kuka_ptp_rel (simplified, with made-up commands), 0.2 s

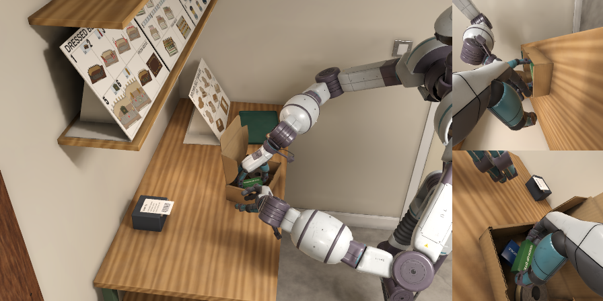R joints 65 38 -77 104 28 -70 47, 686 -85 905, 6 -20 -98, 94 33 -1, 78, tips 21 7 153, 30 106 154, 6 106 155. L joints 35 37 -29 95 -84 54 55, 715 114 966, 75 -43 -51, 47 88 -4, 40, tips 22 -28 153, 29 -88 154, 6 -88 154. Torso joints 563. Base. Camera 699 1495 2149, 5 -82 -57, -100 -5 0

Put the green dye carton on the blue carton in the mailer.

R: PTP_REL {A1 -0.70, A2 -0.18, A3 -0.12, A4 -0.58, A5 -0.72, A6 0.65, A7 0.11}
R: GRIP(63.4)
L: GRIP(38.9)
